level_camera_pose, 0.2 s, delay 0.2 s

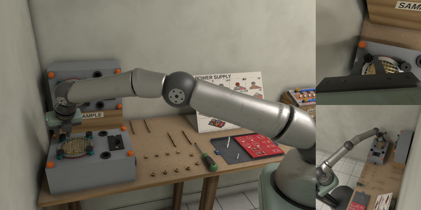R -343 513 744, -30 90 30, 84 10 54, 28. Base. Camera 670, 2 45 89, 100 -4 0
R414628436470590530584510554028 B500500500

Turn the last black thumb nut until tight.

R414628436469591529521476595028
